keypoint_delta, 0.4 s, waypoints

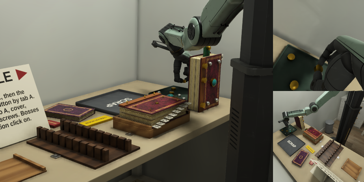R 218 479 1956, 0 100 0, 76 0 65, 7, tips 22 37 128, 24 73 131, 8 54 75, -13 51 68. Base. Camera 535, 0 26 97, 100 -1 0

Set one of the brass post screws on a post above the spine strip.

R500398500506500505495500496t501506497i501493497m500500500r500499500 B500500500
